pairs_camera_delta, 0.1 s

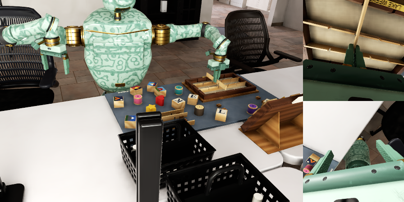R -448 -150 1234, -3 88 48, -93 -21 31, 110. L 363 -119 1482, -2 87 49, 93 -17 33, 3. Base. Camera 681, 3 -87 -49

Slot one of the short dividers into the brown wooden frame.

R: position x=+0 y=+0 z=+0 | L: position x=+0 y=+1 z=+0 grip=-3 | base forward=+0 left=+0 turn_left=+0.0
